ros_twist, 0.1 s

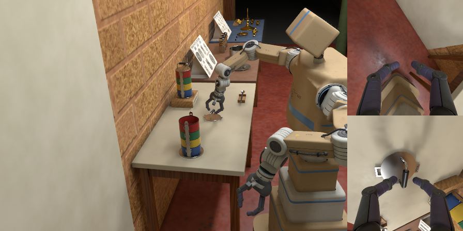R 447 -534 794, 25 -33 -91, 88 -32 36, 34, tips 0 -26 146, 0 25 146. L 385 436 861, 43 4 -90, 64 -71 27, 25, tips 0 21 145, 0 -20 146. Base. Camera 527 1396 1722, 8 -89 -44, -100 -4 -9

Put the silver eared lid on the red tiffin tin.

right_twist: {linear: {x: -0.004, y: 0.000, z: -0.007}, angular: {x: 0.00, y: 0.00, z: 0.00}}
right_gripper: {position: 0.034}
right_thumb: {thumb_x: 0.000, thumb_y: 0.000, thumb_z: 0.000}
right_index: {index_x: 0.000, index_y: 0.000, index_z: 0.000}
left_twist: {linear: {x: 0.000, y: 0.000, z: 0.000}, angular: {x: 0.00, y: 0.00, z: 0.00}}
left_gripper: {position: 0.025}
left_thumb: {thumb_x: 0.000, thumb_y: 0.000, thumb_z: 0.000}
left_index: {index_x: 0.000, index_y: 0.000, index_z: 0.000}
cmd_vel: {linear: {x: 0.000, y: 0.000}, angular: {z: 0.00}}
